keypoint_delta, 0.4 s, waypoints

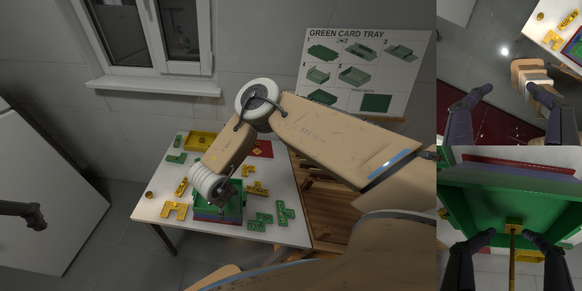R 15 570 330, 4 87 49, -100 2 5, 46, tips 0 -32 146, 0 31 147. L -379 313 93, 0 100 0, 90 0 44, 59, tips 0 38 146, 0 -38 146. Base. Head -26 43. Camera 1478, 0 68 73, 100 0 0

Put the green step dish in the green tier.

R575457493475518465521530403t500508500i500492500 L500500500505500502497500498t500500500i500500500 B500500500
